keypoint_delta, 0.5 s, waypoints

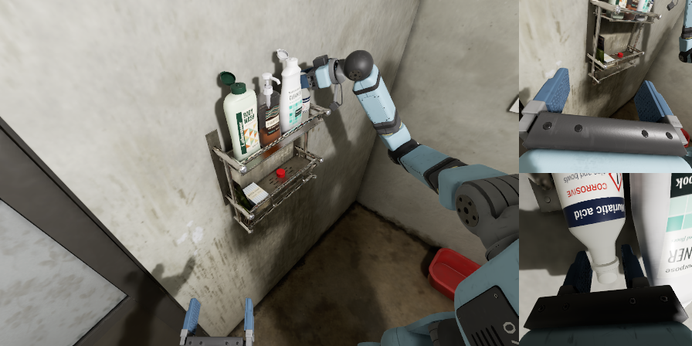R 109 311 742, -81 34 47, -51 0 -86, 44. L -110 487 141, 2 0 100, 100 0 -2, 94. Camera 1867, -5 69 72, 100 8 0

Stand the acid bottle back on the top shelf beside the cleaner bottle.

R513498492 L500500501500500499500500499
